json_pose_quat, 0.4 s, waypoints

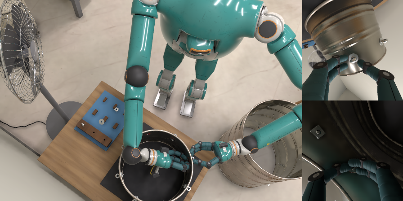R 602 100 130, -22 89 -40, -50 -46 -74, 2, tips 0 -12 131, 12 -1 127, -12 15 131. L 575 119 139, 50 -87 -1, 77 44 46, 22, tips 0 20 145, 12 -19 147, -12 -19 147. Base. Camera 821 -29 1253, -35 -7 -93, -30 95 4
{"right": {"position": [0.602, 0.100, 0.130], "rotation": [0.495, -0.821, 0.164, 0.232], "gripper": 0.002, "thumb": [0.000, -0.012, 0.131], "index": [0.012, -0.001, 0.127], "middle": [-0.012, 0.015, 0.131]}, "left": {"position": [0.575, 0.119, 0.139], "rotation": [0.676, 0.492, 0.512, -0.196], "gripper": 0.022, "thumb": [0.000, 0.020, 0.145], "index": [0.012, -0.019, 0.147], "middle": [-0.012, -0.019, 0.147]}, "base": [0.000, 0.000, 0.000]}

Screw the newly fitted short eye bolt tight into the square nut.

{"right": {"position": [0.601, 0.101, 0.130], "gripper": 0.000, "thumb": [0.000, -0.002, 0.124], "index": [0.012, -0.001, 0.126], "middle": [-0.012, 0.002, 0.124]}, "left": {"position": [0.579, 0.121, 0.139], "rotation": [0.533, 0.234, 0.671, -0.460], "middle": [-0.012, -0.019, 0.146]}}
